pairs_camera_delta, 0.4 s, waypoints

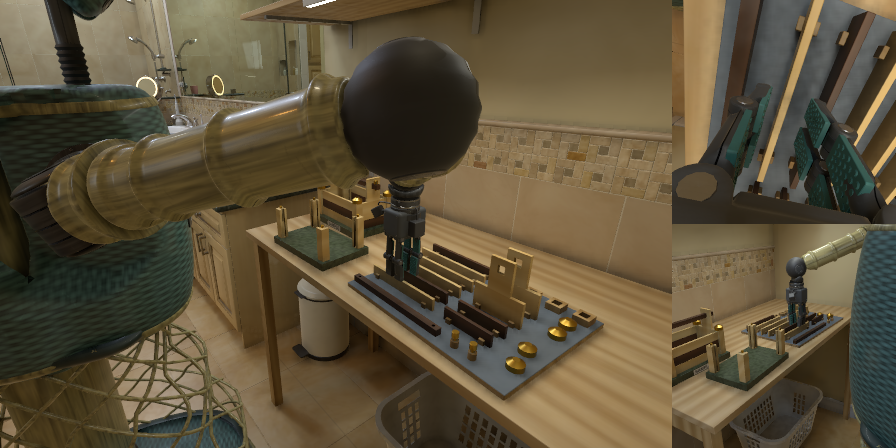R 155 101 877, 2 93 36, 84 -22 50, 34. Base. Camera 491, -3 -93 -36

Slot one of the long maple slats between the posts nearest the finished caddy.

position x=+0 y=+32 z=+12 | base forward=+0 left=+0 turn_left=+0.0
